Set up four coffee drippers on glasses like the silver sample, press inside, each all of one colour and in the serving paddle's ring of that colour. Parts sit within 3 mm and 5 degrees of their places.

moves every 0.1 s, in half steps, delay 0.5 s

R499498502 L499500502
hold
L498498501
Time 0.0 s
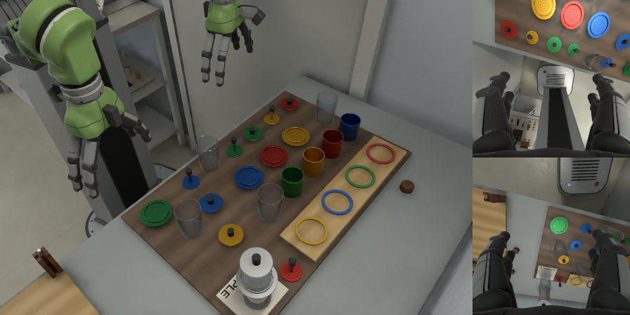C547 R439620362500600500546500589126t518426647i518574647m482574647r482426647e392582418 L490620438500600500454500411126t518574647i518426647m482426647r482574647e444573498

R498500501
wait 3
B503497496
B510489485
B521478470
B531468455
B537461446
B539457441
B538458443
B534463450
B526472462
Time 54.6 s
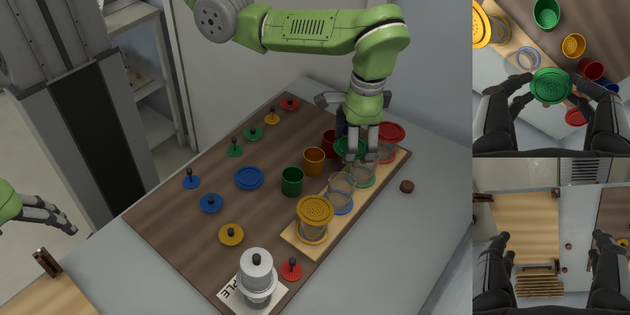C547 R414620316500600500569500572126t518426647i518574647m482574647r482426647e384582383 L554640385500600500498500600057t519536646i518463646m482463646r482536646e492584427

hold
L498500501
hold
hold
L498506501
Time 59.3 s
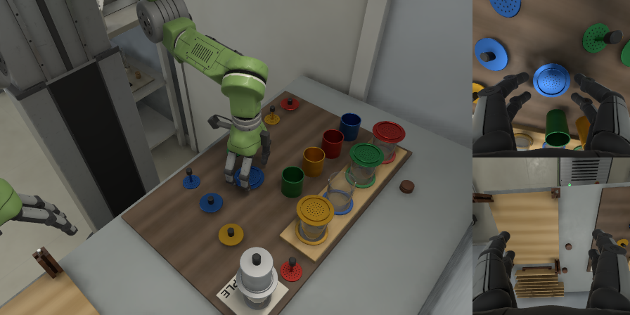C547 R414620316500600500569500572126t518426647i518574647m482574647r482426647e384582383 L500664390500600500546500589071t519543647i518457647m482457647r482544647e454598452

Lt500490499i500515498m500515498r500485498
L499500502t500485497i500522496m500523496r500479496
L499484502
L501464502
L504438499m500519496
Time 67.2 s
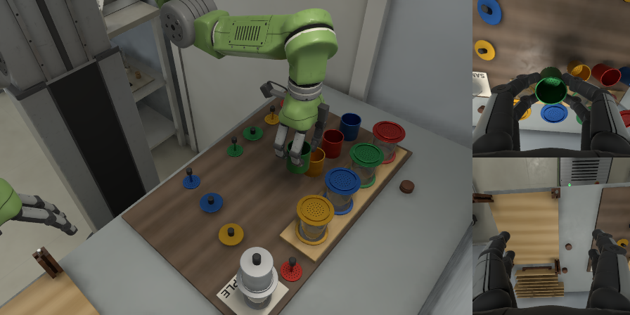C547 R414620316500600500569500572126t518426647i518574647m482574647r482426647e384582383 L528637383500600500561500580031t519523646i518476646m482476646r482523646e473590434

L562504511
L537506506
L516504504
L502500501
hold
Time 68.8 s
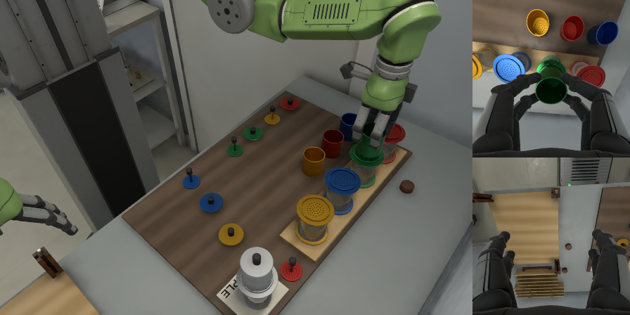C547 R414620316500600500569500572126t518426647i518574647m482574647r482426647e384582383 L564634387500600500560500580031t519523646i518476646m482476646r482523646e498579426

Lt500502500i500499500m500499500r500502500
Lt500502500i500498500m500498500r500502500
Lt500506500i500495500m500494500r500506500
Lt500507500i500493500m500492500r500508500
Lt499505500i500495500m500495500r500505500
hold
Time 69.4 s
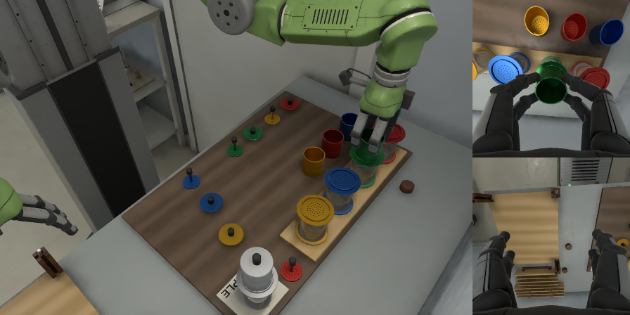C547 R414620316500600500569500572126t518426647i518574647m482574647r482426647e384582383 L564637387500600500561500580035t519525646i518474647m482474646r482525647e498580426

hold
hold
hold
hold
L498480501
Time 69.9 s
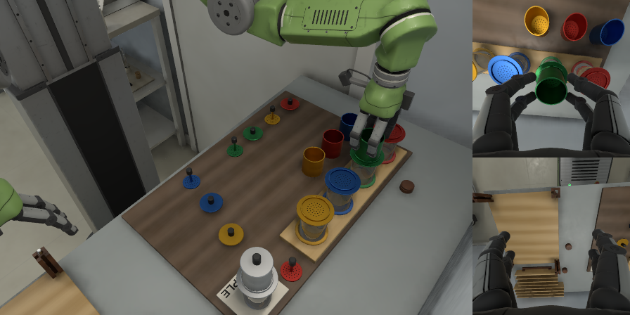C547 R414620316500600500569500572126t518426647i518574647m482574647r482426647e384582383 L564637387500600500561500580048t518532646i518468647m482467646r482532647e498580426

L495460506500502500500m500501500
L485446527500506500500
L472452554500510500500
L460482576500516500500
L453520589501520502500
L454554586501518502500
L462576571502514501500
L477588544502508501500
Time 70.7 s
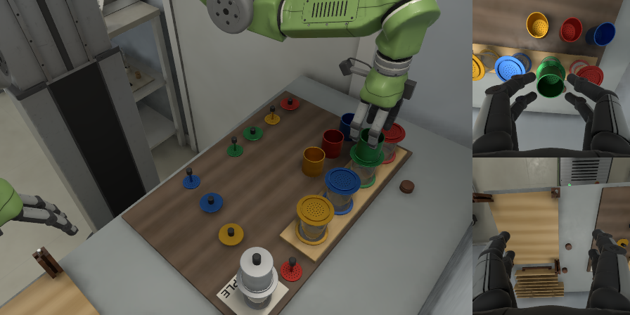C547 R414620316500600500569500572126t518426647i518574647m482574647r482426647e384582383 L563630389500600500562500578048t518532646i518468647m482468646r482532647e497579427

L490586517
L497568505
L496544501
L498518501499500498500
hold
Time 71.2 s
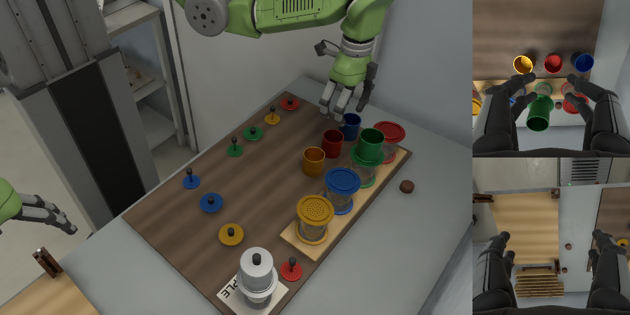C547 R414620316500600500569500572126t518426647i518574647m482574647r482426647e384582383 L553637409500600500573500569048t518532646i518468647m482468646r482532647e483588439

L499498502
hold
L498502501
L498522501
L498540501t500498500i500503500m500503500r500497500
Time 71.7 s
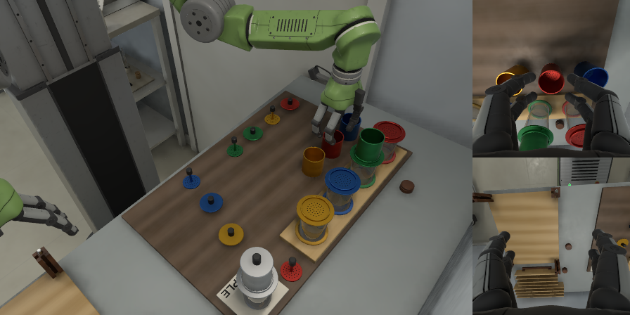C547 R414620316500600500569500572126t518426647i518574647m482574647r482426647e384582383 L552653411499600500574500568048t518532646i518468647m482468646r482532647e481591441

L498536501t500492500i500508500m500508500r500491500
L498518501t500499500i500502500m500502500r500498500
L498506501t500494499i500509498m500509498r500491498
Lt500497500i500503500m500503500r500497500
Li500505500m500504500r500495500
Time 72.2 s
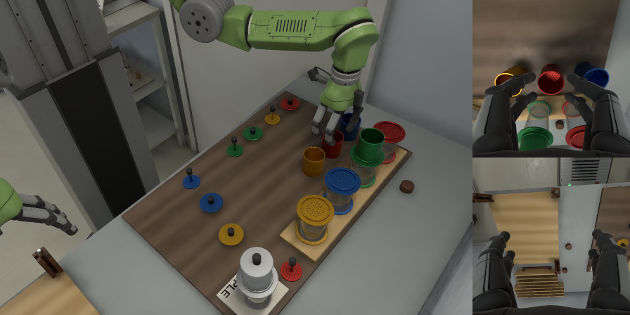C547 R414620316500600500569500572126t518426647i518574647m482574647r482426647e384582383 L552654411500600500574500568048t518532646i518468647m482468646r482532647e480592441

Lt500499500i500502500m500502500r500497500
L499496502t500494498i500511497m500511497r500489497
L499484502t500489496i500518494m500518494r500482494
L498466501t500487496i500520493m500519493r500480493
L498442501i500518494m500518494
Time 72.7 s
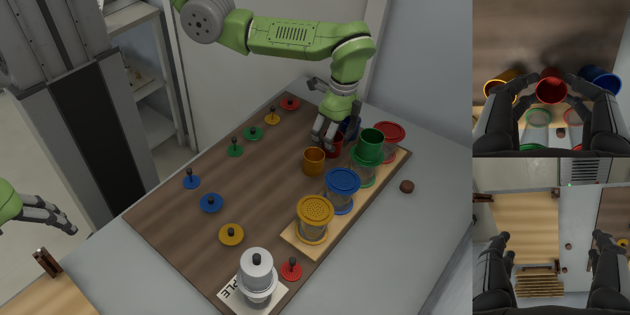C547 R414620316500600500569500572126t518426647i518574647m482574647r482426647e384582383 L552660411500600500574500568037t518527646i518474646m482474646r482526646e481592441

L500422500
L502410499
L510410497
L535424492
L563442486
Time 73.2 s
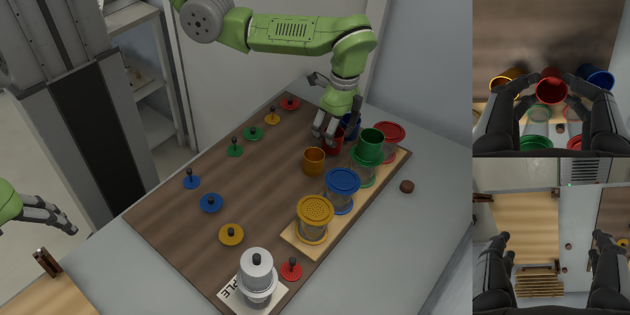C547 R414620316500600500569500572126t518426647i518574647m482574647r482426647e384582383 L552656411500600500574500568033t518525646i518476646m482477646r482524646e480592441

L580464483
L586482481
L582494482
L573500485
L549504490
